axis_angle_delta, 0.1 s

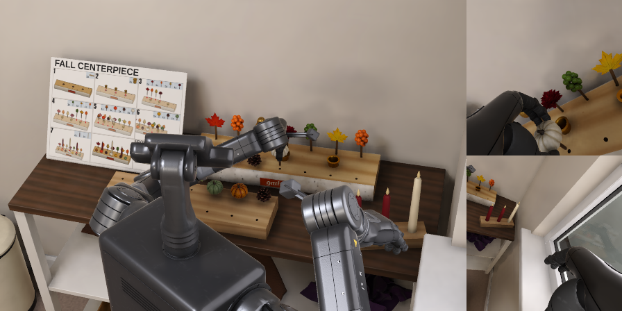R 187 -262 460, 0 0 -100, 100 0 0, 96, tips 15 -12 123, 21 106 124, 4 106 125, -13 107 122, -28 104 102. L 604 333 130, 18 16 -97, -71 -66 -24, 40, tips 15 -19 124, 24 -73 125, 7 -73 125, -10 -42 56, -22 -41 51. Base. Camera -560 -802 1446, 51 58 -63, 72 -69 -6

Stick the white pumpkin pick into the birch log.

right position: 0.0 0.0 0.0; thumb: 0.0 0.0 0.0; index: 0.0 0.0 0.0; ring: 0.0 0.0 0.0
left position: 0.0 0.0 -0.5; gripper: 2.5; thumb: 0.1 -1.3 -0.2; index: -0.1 0.7 -0.1; middle: 0.0 0.7 -0.2; ring: 0.0 0.0 0.0; little: 0.0 0.0 0.0
base: 0.0 0.0 0.0
